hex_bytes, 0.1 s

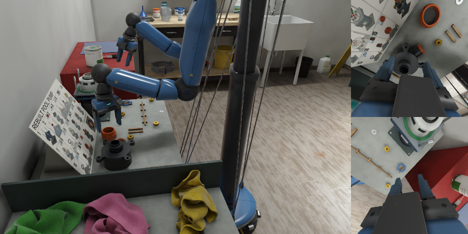R -276 459 1368, -31 95 0, -88 -29 38, 45. L -266 574 915, 0 100 1, 77 -1 63, 78. Base. Camera 724, 1 50 86, 100 -1 0

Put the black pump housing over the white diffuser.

8008008008008008008547357D98428058017A82AB800800800
